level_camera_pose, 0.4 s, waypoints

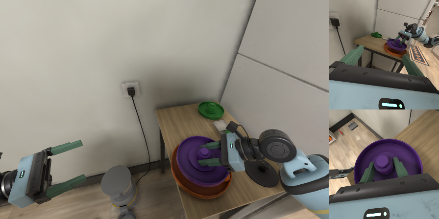R 140 419 247, -74 63 23, 30 0 95, 51. L -243 338 183, 86 7 50, 50 1 -86, 110. Base. Camera 499, 0 64 77, 100 0 0
R535605312426563523530500595051 L439585296586507550550501414110 B500500500

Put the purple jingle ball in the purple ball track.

R535602312427564523530499595056
